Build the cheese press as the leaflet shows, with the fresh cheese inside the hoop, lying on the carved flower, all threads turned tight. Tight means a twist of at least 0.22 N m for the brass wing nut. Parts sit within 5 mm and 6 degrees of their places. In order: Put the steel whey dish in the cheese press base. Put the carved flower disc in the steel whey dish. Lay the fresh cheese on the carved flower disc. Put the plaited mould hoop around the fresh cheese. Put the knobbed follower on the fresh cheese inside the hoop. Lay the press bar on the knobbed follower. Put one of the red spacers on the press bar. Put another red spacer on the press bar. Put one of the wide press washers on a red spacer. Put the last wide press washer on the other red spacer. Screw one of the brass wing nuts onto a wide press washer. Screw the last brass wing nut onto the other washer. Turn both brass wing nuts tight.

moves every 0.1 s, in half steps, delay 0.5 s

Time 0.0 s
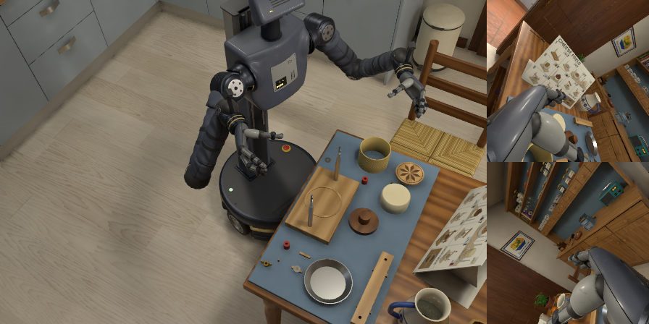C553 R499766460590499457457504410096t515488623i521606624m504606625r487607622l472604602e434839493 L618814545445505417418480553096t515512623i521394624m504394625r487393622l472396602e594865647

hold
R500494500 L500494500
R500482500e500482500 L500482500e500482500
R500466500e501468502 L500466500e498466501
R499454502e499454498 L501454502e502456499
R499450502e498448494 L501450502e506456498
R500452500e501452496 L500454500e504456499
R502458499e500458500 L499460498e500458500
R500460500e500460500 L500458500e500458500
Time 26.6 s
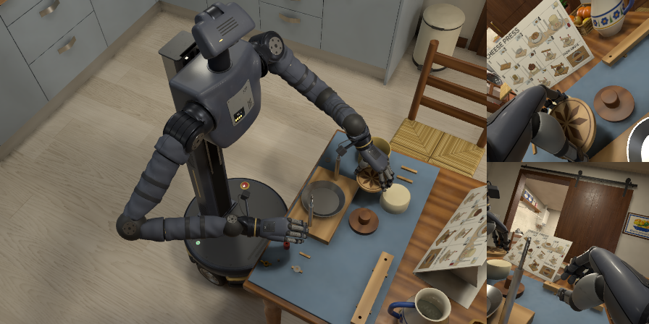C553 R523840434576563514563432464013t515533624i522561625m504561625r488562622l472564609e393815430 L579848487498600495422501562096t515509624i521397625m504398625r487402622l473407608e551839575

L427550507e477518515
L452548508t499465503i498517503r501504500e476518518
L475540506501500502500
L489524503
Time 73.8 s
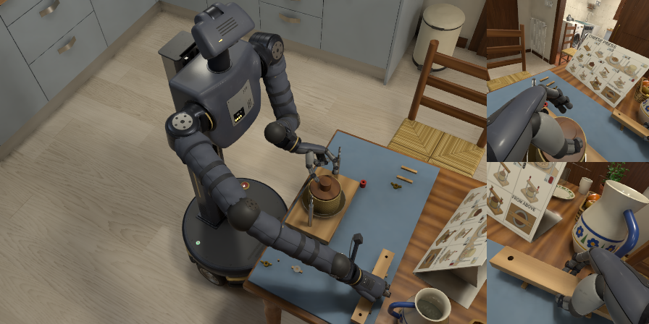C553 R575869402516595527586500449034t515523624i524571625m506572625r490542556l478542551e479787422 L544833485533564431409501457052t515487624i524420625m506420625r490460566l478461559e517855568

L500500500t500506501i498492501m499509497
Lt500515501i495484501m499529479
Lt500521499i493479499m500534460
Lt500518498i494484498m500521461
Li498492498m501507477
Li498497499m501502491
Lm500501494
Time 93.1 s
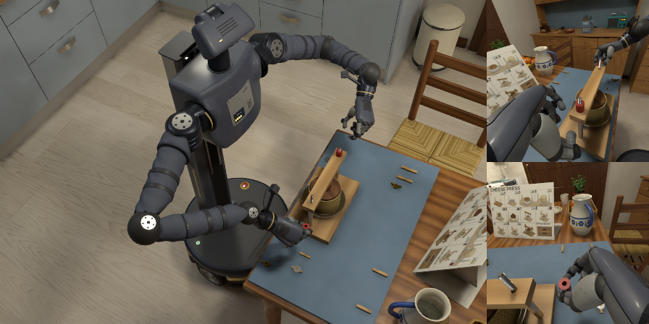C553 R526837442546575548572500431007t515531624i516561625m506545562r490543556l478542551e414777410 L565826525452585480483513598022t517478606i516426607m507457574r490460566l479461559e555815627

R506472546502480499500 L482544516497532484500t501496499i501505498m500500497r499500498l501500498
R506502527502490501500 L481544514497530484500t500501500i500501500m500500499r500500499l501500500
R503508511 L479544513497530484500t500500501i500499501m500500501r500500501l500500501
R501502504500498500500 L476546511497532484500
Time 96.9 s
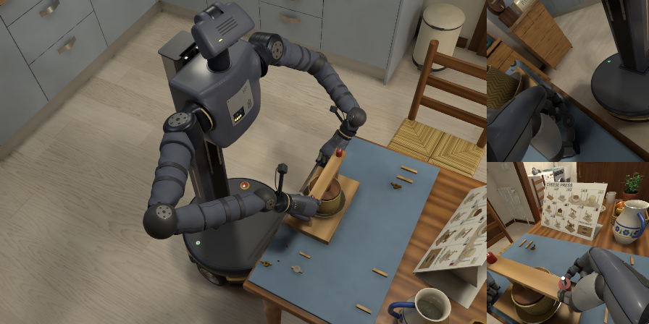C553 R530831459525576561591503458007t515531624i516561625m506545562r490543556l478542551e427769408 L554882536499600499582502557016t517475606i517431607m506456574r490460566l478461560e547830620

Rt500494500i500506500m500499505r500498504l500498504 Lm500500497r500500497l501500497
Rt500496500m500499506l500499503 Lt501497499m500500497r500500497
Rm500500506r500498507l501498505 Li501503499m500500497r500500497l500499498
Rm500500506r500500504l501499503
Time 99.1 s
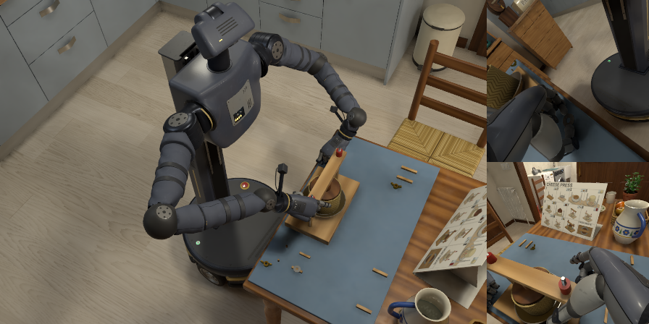C553 R530831459525576561591504458071t515489623i515605624m506544574r490540566l479539559e427769408 L554882536499600499582502558010t518470606i518436607m506455564r490459558l478459552e547830620

R489504470487502506500t500510493i500491489e484508501 L509416503500496500500
R487532464484502509500t500512485i501488482e487514498 L513408502500492500500
R487544462481504508500t500510485i501490485e496508499 L514404498500492500500
R487546464481504508500t501511490i501491493e500510500 L514404492500494500500
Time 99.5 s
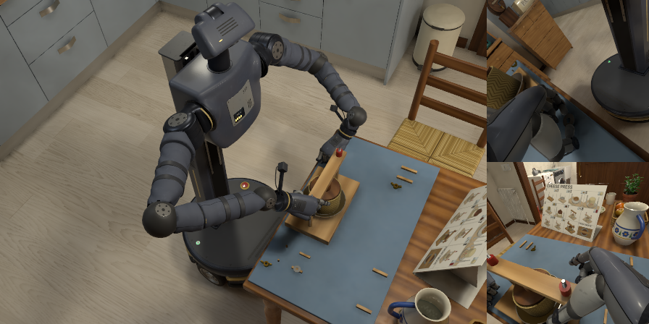C553 R530827459525576560591503458058t515496625i515594626m506544574r490540566l479539559e425765408 L554879537498600499582502558010t518470606i518436607m506455564r490459558l478459552e548829621

R488544466480502508500t500506497i499501500e499510498 L513406480500494500500
R488546466480502508500t500504498i500498499m500500498r500500498l500500499e501510498 L509410468501492502500
R487546464482504510500t501503499i501494500m500499500r500501500l500500501e506508498 L506414457501492502500
R487546464482504510500t501503499i501494499r500500501l500500501 L505418446500492500500
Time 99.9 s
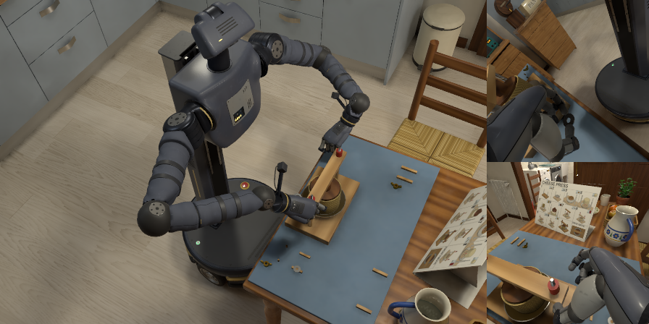C553 R528829453523582553590503457037t516510617i516581615m506544574r490540566l479539559e423767408 L556862537499600499579502561010t518470606i518436607m506455564r490459558l478459552e552824623

R488546466480502508500i500496500m500500501r500500501 L503422439500494500500
R488546466480502508500t500502500i500499500e501528498 L499428434500494500500
R487546464481504508500 L495440428500494500500
R485546465481504508500t500500499i501498499l500500499 L493454429500494500500
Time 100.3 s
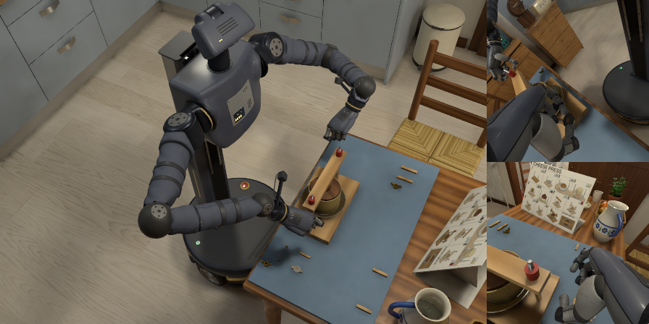C553 R524841444518591538589502454024t516520607i516575608m506544573r490540565l479539559e424769408 L559839532499600498576502566010t518470606i518436607m506455564r490459558l478459552e561819614

R488546466480502508500t500502499i501496499m500500497r500500497l500500497 L495486447500496500500
R488546466480502510500t500501500i500499500m500500499r500500499l500500499 L497514470
R489546470482502510500i499502501m500500501r500500501l500500501 L499516490
R489544472481502508500
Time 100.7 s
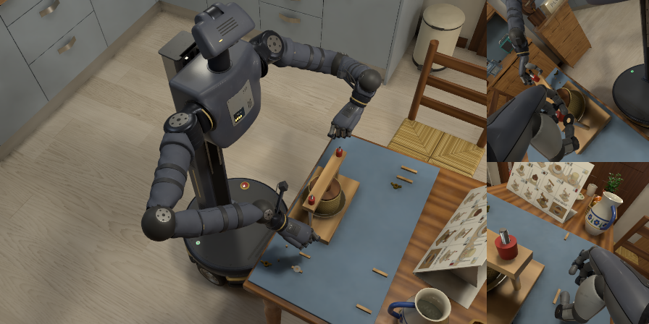C553 R521851435512596524588501452018t517523607i517569608m506544574r490540566l479539560e424774408 L559822518499600499572502569010t518470606i518436607m506455564r490459558l478459552e569816595

R491542476485502505500r500500501e516514499 L500500500
R493540483489502503500
R498532492
R499522498
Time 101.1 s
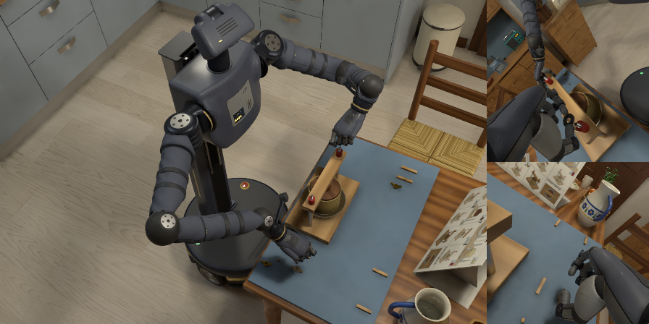C553 R518862427506599509587500450015t517525606i517567607m506544573r490540565l479539558e427778408 L558820508499600499571501571010t518470606i518436607m506455564r490459558l478459552e570815588

R500510500
R498504501
hold
hold
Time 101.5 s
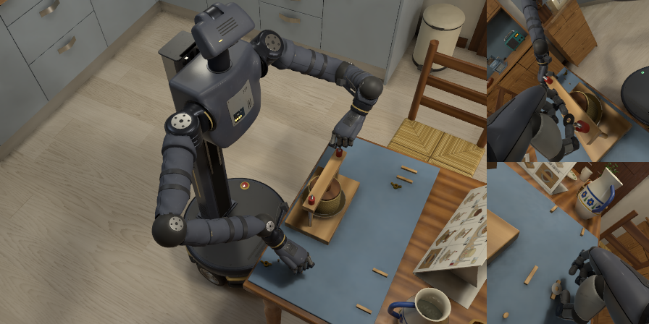C553 R517871422502600499586498449017t517525606i517569608m506544574r490540566l478539560e431781408 L558821507499600499571501571010t518470606i518436607m506455564r490459558l478459552e570816588

R500514500 L502512499
R500528500499502502500 L504524499498500499500
R501528502 L502526499
R501524502500500500500 L501522502
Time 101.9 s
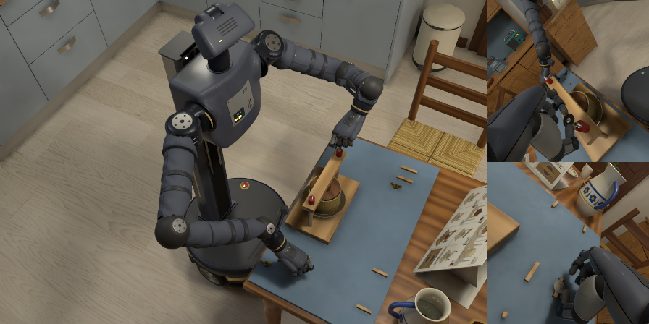C553 R516873421502600499586498449017t517525606i517569608m506544574r490540566l478539560e431782408 L558820508499600499571502571010t518470606i518436607m506455564r490459558l478459552e570816588

R500520500 L500516500
R500514500 L498512501
L500512500
L500514500
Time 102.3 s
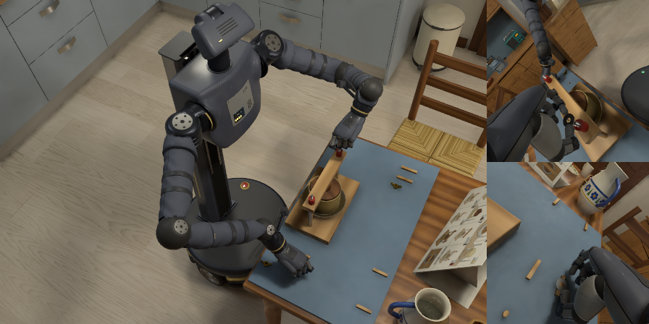C553 R516877422501600499586499448017t517525606i517569608m506544574r490540566l478539560e433785408 L558824507500600498571502571010t518470606i518436607m506455564r490459558l478459552e569818589

L500516500
L500516500
L502512499
hold
